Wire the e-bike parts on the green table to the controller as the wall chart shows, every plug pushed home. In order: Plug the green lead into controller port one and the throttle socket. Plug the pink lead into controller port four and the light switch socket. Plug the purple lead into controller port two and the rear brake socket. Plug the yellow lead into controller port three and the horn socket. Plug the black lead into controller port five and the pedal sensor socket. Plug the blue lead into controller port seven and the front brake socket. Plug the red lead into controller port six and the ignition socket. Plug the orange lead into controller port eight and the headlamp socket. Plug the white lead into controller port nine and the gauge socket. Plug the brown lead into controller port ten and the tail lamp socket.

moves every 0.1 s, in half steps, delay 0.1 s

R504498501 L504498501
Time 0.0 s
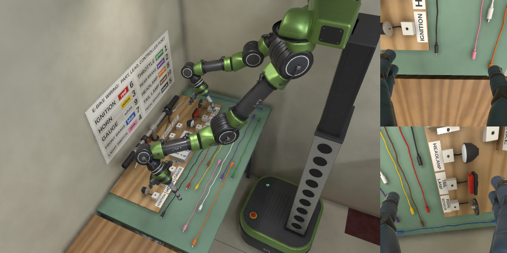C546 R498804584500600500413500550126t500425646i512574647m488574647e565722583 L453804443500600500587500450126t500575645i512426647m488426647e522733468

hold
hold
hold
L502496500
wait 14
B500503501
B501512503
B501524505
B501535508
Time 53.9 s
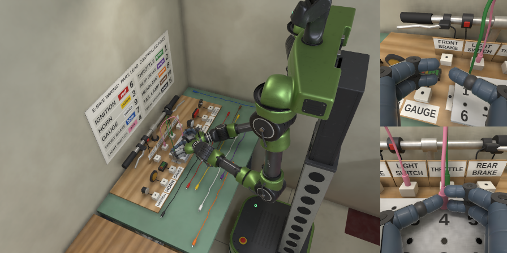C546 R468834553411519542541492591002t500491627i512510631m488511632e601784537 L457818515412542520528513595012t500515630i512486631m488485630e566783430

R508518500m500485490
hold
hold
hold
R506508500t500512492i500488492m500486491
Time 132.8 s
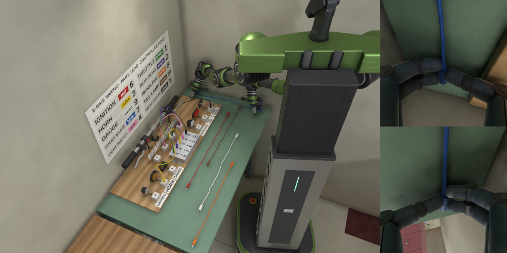C546 R587851615537593507536479591003t500491626i512511630m488512631e620761564 L484851665482592533452521415003t500509626i512490630m488489631e529759587

R502486494505498497500 L499484496505502497500
R504472495510498501500t500512493i500489494m500487492 L501468496511494497500
R504456495514500510500t500509495i500491495m500490494 L505450495519482499500t500490494i500510495m500512493
R508448494516504519500m500489494 L515436490525468499500t500491495i500509495m500511494
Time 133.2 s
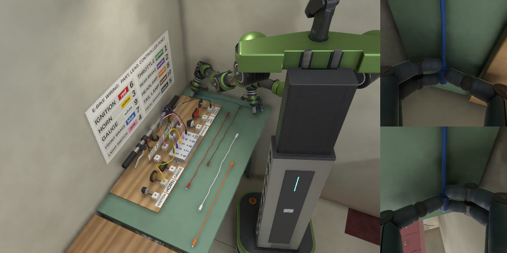C546 R587848615537592510535476590003t500491626i512511630m488511631e621764561 L484848665483591536453525415003t500509627i512490630m488489631e530763583

R513444491514506525500t500511493i500489494m500488493 L523432484528462497500t500490494i500511494m500512493
R515446490513506527500t500512492i500488493m500487492 L533432480528460495500t500488493i500512493m500513492
R518448488514506525500t500513491m500486491 L540434474529460493500t500487491i500513492m500514491
R520448487516506525500 L548436470529462492500
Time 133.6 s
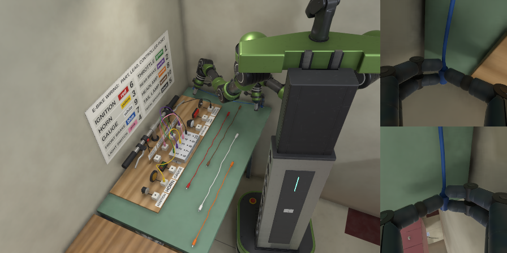C546 R588841615527595516541474587003t500491627i512510630m488511631e631776551 L486838663476586545469537412003t500509627i512490630m488489632e534774572

R521450485516506525500 L556436462532462488500
R524450482515506527500 L564438458531464484500
R526452480513506527500 L571440453532464482500
R529454479513506527500t500512492m500487492 L576442451531466479500
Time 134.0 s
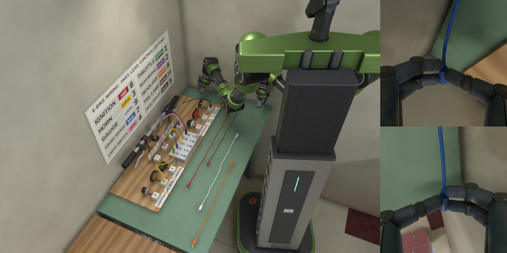C546 R591832612511596525549473583002t500491626i512510630m488511631e639783542 L496827657470578554494555417003t500509627i512490630m488489632e539782561

R531456478514506525500 L581446448530468475500
R532456476514506525500 L583450446528470473500
R534456474516506525500t500510494i500490494m500488493 L586454445525470470500
R537458473515506527500t500509495i500491495m500490494 L588456444524472467500
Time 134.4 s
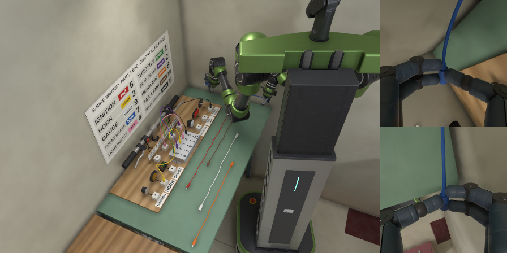C546 R595825610500595531554474580002t500491627i512510630m488511631e647788534 L508819650469573561514567427003t500509627i512490630m488489632e545788548

R537460471515506527500 L588460444522472465500
R539462471513506527500t500510494i500490494m500489493 L588464444521474462500
R540464470513506527500t500509495i500491495m500490494 L585468447518474459500
R542466470514506525500 L583472448516476459500
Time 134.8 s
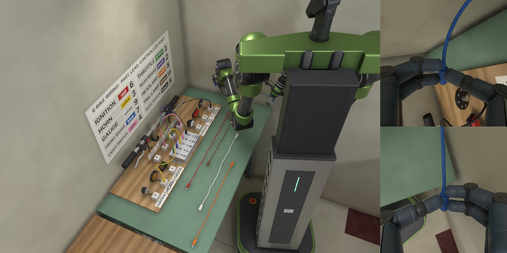C546 R601818605485590540562476575003t500491627i512510630m488511631e654792523 L524811640473571566542570442003t500509627i512490630m488489632e549791537

R542468468514508525500 L582476450512476458500
R544470469516506525500 L578480451510476457500
R545472467515506527500 L575484454508476457500
R547474465515506527500 L572486456506476456500
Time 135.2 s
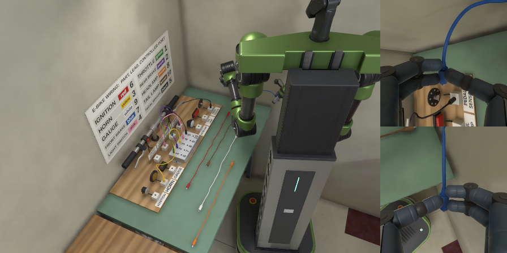C546 R608812600474584548568480571003t500491627i512511630m488511631e661793512 L537808632481572567565560454003t500509627i512490630m488489632e551793527

R549476464513508527500 L569488459506476456500
R549478464514508525500 L565490462504476455500
R551482464516508525500 L562494463502478455500t500490494i500510494m500512493
R551486464516508525500 L560496465498478454500t500491495i500509495m500511494
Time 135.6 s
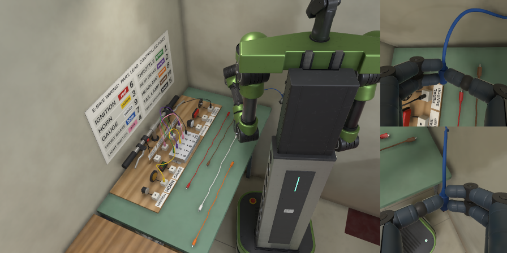C546 R615808595464575556573485567003t500491627i512511630m488511631e665793498 L549806626489574567584543466003t500509627i512490630m488489632e553793518

R556490464516508525500 L557498466496478453500
R556494464516508525500 L554500469496478455500
R558500462514508525500 L552502471496478455500
R548502468513508520500 L540502476496482463500
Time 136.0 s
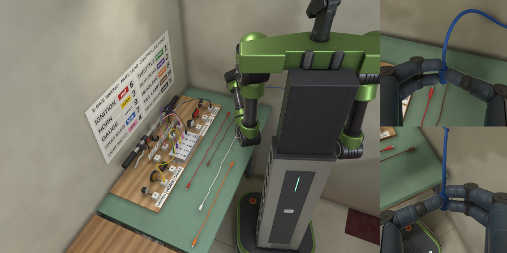C546 R624806589456564564578491562003t500491627i512511630m488511631e664790483 L559806620500576565596519478003t500509627i512490631m488489632e554793510

R531502479 L525500484496488476500
hold
hold
hold
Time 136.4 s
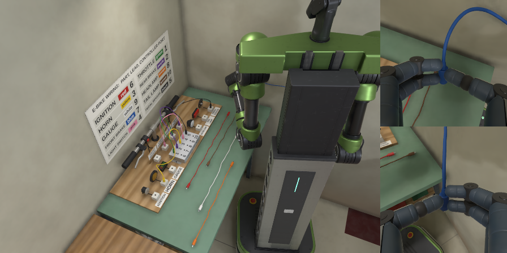C546 R629807586454557568580494560003t500491627i512511630m488511631e659788475 L563806618506577563599505484003t500509627i512490631m488489632e555793506

hold
hold
R501498498
L501500498
L502500499
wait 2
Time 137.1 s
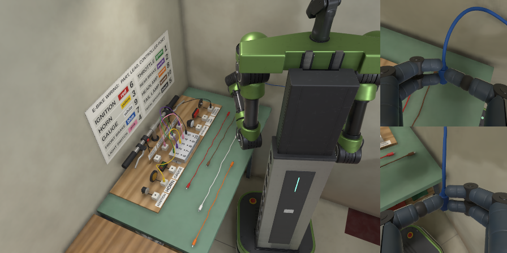C546 R629807586454558568580493560003t500491627i512511631m488511631e659788474 L563806618506577563599505484003t500509627i512490631m488489632e555793506

hold
R501498498 L501498498
R501488498e500490500 L501488498e500490500
R501474498e500474500 L501472498e500474500
R501460498e500458500 L501458498e500458500
R501456498e500454500 L501456498e501454498
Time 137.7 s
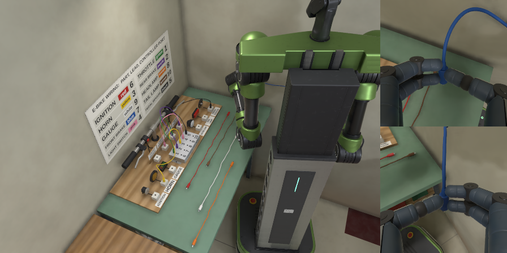C546 R629805586454558568580493560003t500491627i512511631m488511631e659786475 L563805618506577563599505484003t500509627i512490631m488489632e555791506

R501466498e500466500 L501468498e501464498
hold
hold
hold
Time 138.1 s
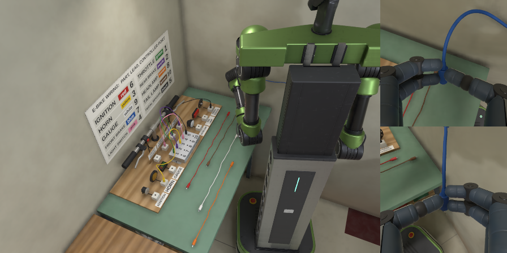C546 R629799586454558568580493560003t500491627i512511631m488511631e659780474 L563799618506577563599505484003t500509627i512490631m488489632e555785505

hold
B500500502
B500500507
B499501516
B498502525
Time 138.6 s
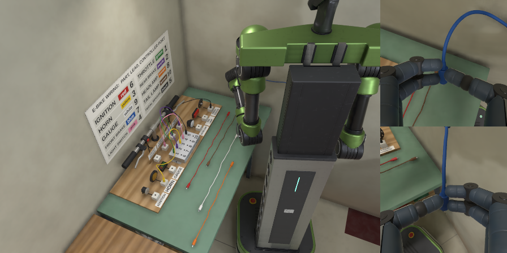C546 R629799586454558567580494560003t500491627i512511631m488511631e659780475 L563799618506577563599505485003t500509627i512490631m488489632e555785505

B498503533
B498503540
B498503548
B497503555
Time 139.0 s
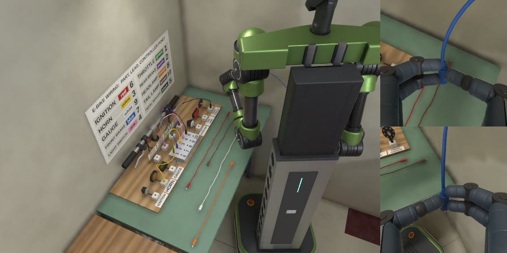C546 R619799587448558563574494567003t500491627i512511631m488511631e659780479 L550799612500577564600505494003t500509627i512490631m488489632e553785500

B496504562
B496505567
B496505572
B496505576
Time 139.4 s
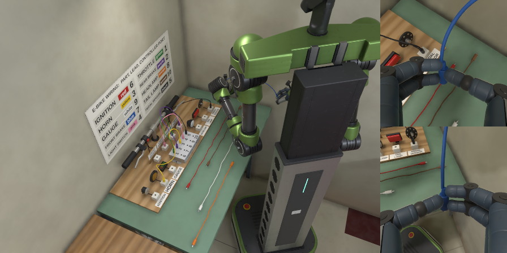C546 R603799587439558554562494578003t500491627i512511631m488511631e659780488 L531799602490577563599505509003t500509627i512490631m488489632e550785489

B496505580
L501498498 B495505583
B495505584
B495505585
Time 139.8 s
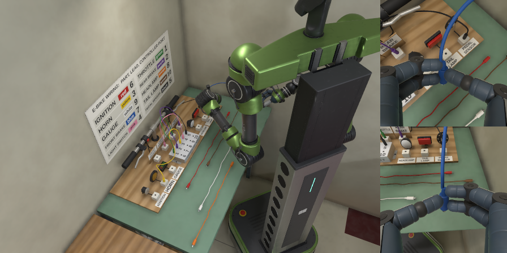C546 R576799581427558536540494591003t500491627i512511631m488511631e656780498 L503799577475577558594505535003t500509627i512490631m488489632e551785474

B495506585
B495506584
B496505581
B496505579
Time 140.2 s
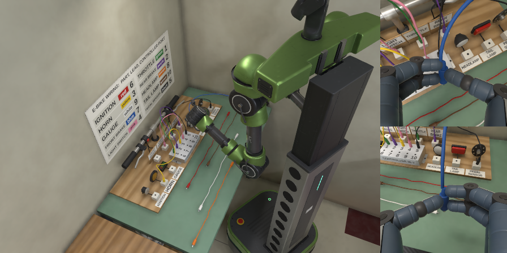C546 R552799569420558517516494598003t500491627i512511631m488511631e651780509 L483799546461577550582505557003t500509627i512490631m488489632e554785459

B496505575
B496505571
B496504565
B496504560
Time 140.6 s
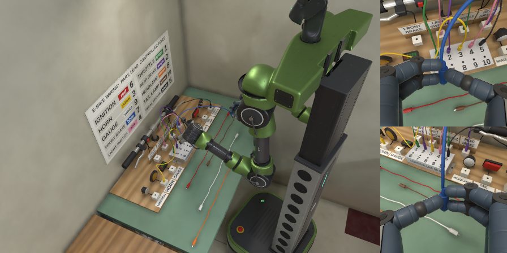C546 R536799556418558501497493600003t500491627i512511631m488511631e644780517 L472799520452577541569505572003t500509627i512490631m488489632e561785447

L502498499 B497503553
B498503546
B498502538
B498502530
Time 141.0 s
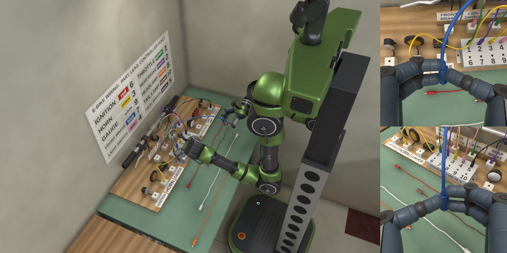C546 R524799540419558486478493597003t500491627i512511631m488511631e638780521 L468799493445577532555505583003t500509627i512490631m488489632e567785439

B499502522
B500501514
hold
hold
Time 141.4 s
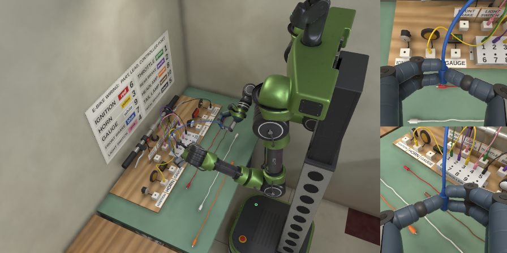C546 R520799534421558480471493596003t500491627i512511631m488511631e635780523 L468799483443577528549505587003t500509627i512490631m488489632e570785436

hold
hold
hold
R500500496500502500500 L502500502
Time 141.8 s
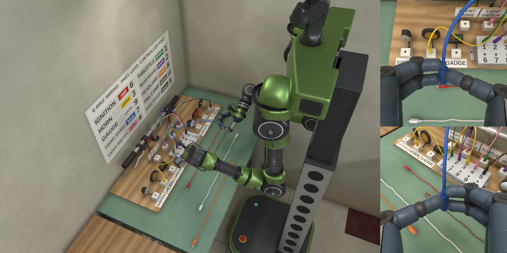C546 R520799534421558480471494596003t500491627i512511631m488511631e635780523 L468799483443577528549505587003t500509627i512490631m488489632e570785436

R487504485500514500500 L501506514504504504500
R470510474498528500500 L498514528511510507500
R449516464498538500500 L493522543513514509500
R431524463498542500500t500510494i500490494m500488493 L486528549513514511500
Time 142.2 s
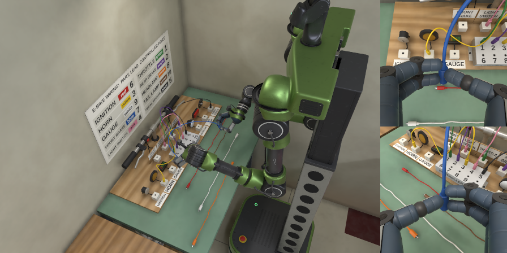C546 R518800532420558485477494597003t500491627i512511631m488511631e637780525 L467800485442576530550504586003t500509627i512490631m488489632e571785436

R411530465498544500500t500512492i500489493m500487492 L478530554513512511500
R397534468498544500500t500513491i500487492m500486491 L472532554513512509500
R388532473498544500500 L468532553513512509500
R384530479496544500500 L464530551511512509500
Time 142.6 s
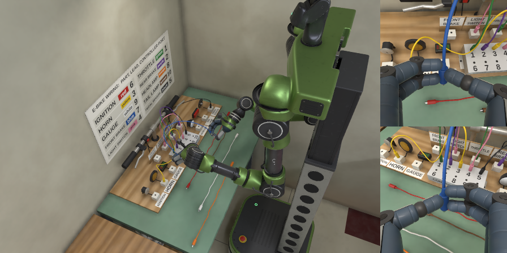C546 R505805528419559505502494600002t500491627i512510630m488511631e635781536 L464804494441570540557501582003t500509627i512490631m488489632e569785436

R387524489496544500500 L460524549513512509500
R394518498498542504500 L456520548513512511500t500490494i500510494m500511493
R418516502503530514500 L449522546516508521500t500491495i500509495
R442520507508516523500 L444528549516504531500
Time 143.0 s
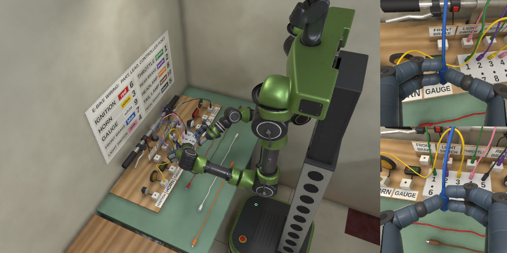C546 R488809526422559521524496597002t500491627i512510630m488511631e619785540 L458809501440565548561499579003t500509627i512490631m488489632e562786438

R463530509512506531500 L438536553519502539500t500490494i500510494
R471540510517500535500 L432544556521500540500t500489493i500511493m500512492
R473550512517500537500t500512492i500489493m500487492 L430554556521500542500t500487491i500512492m500514491
R471554512517500535500t500511494i500490494m500488493 L432562552519500541500i500513492
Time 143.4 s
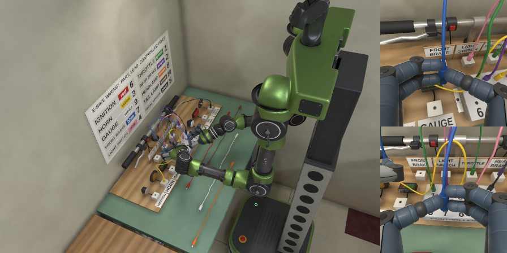C546 R477813527418548532534495594002t500491626i512510630m488511631e614785539 L448813510433549555564501577003t500509627i512490631m488489632e556786439

R477548510514500529500t500509495i500491495m500490494 L445556540512500531500
R483540511512502523500 L458546531508498519500
R489534507509500517500 L470538524505498510500
R491532507507500515500 L476534522502500506500t500488492i500511493m500513491
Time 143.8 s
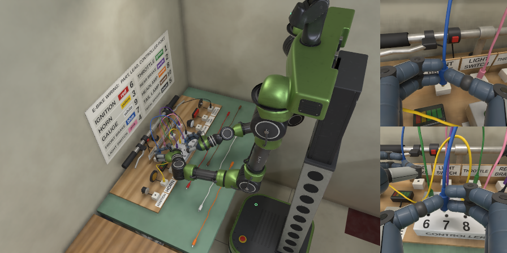C546 R472821529411529535534493594002t500491627i512510631m488511631e611786539 L437822519425528559563507577002t500509627i512491630m488489632e546785443

R491530507505500512500 L477534518502500504500t500491495i500509495m500510493
R489526509 L479534516
R492522507 L485528511
R496512502 L492516507
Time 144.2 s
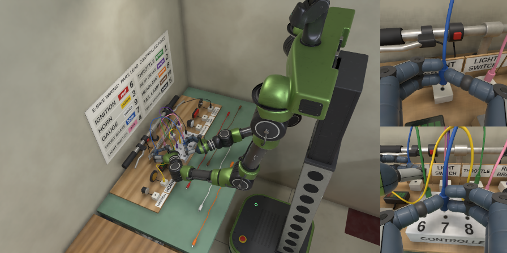C546 R470827530409520536535493593002t500491627i512510631m488511631e608786538 L432829523423524559563508578002t500509627i512491630m488489632e539784446

hold
L502500502
hold
hold
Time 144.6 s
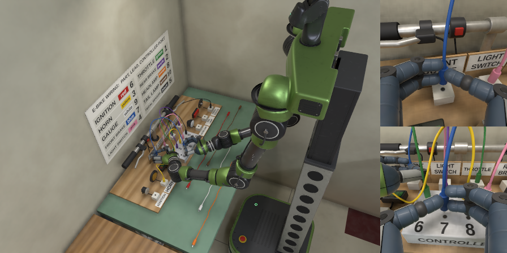C546 R469828531409519536535492593002t500491627i512510631m488511631e607786538 L431831523423524559562507578002t500509627i512491630m488489632e537783447

hold
hold
hold
R502498498
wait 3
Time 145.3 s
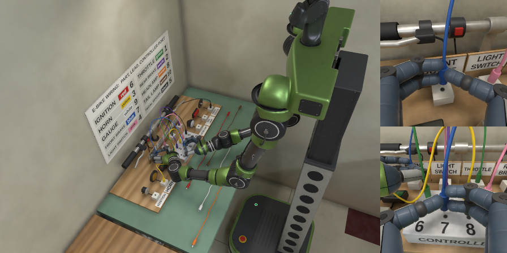C546 R469828531409519536535493593002t500491627i512510631m488511631e607786538 L431831524423524559563507578002t500509627i512491630m488489632e537783447

R502506500502500502500 L500508500
R502510502502500504500 L498516500502500500500
R502514502504500506500 L498522500
R502514504504500506500 L500522500
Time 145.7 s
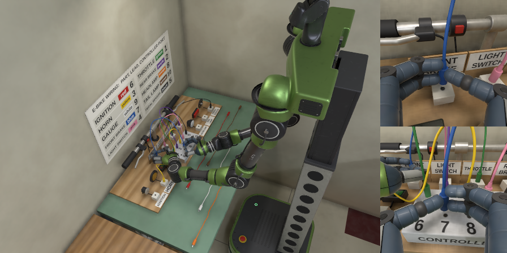C546 R469829531409518536535492593002t500491627i512510631m488511631e606786538 L431832524423524559562507578002t500509627i512491630m488489632e536783447

R502518502 L504520498
R502518502 L506516498
R502518500500502502500 L509514493t500490494m500511493
R502518500 L513516491t500488493i500510494m500512492
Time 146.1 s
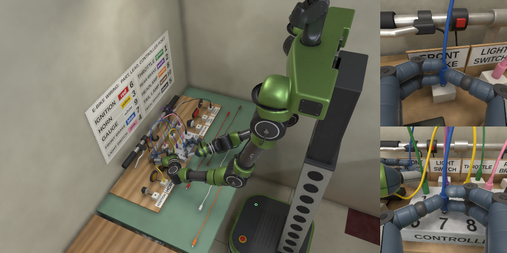C546 R469832531408515537536491593002t500491627i512510631m488511631e605786538 L430836524423523560563507578002t500509627i512491630m488489632e534782448

R504520500t500510494m500489493 L513520491t500487492i500512493m500514492
R506522502t500511493i500489493m500488492 L511522493t500486491m500515491
R508526501t500513492i500488493m500486492 L508524495i500512493m500515490
R508528501t500513491i500487492m500486491 L506526496
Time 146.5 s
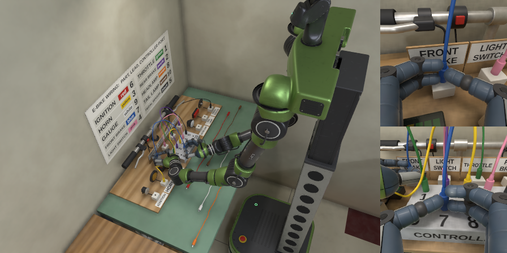C546 R469834531408514537536492593002t500491627i512510631m488512631e603786538 L431836523423523560563507578002t500509627i512491630m488489632e534782448

R508528501
R508520501m500485491 L506520496
hold
R508520501500500496500
